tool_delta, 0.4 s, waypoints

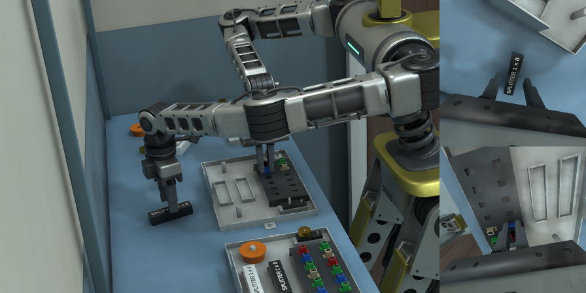R 28 861 1547, 0 100 0, -99 0 -16, 12. L -198 853 1410, 0 100 0, 39 0 -92, 46. Base. Camera 897, -4 46 89, 100 10 0

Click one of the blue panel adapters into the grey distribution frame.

R500500496500500500515 L500501501 B500500500
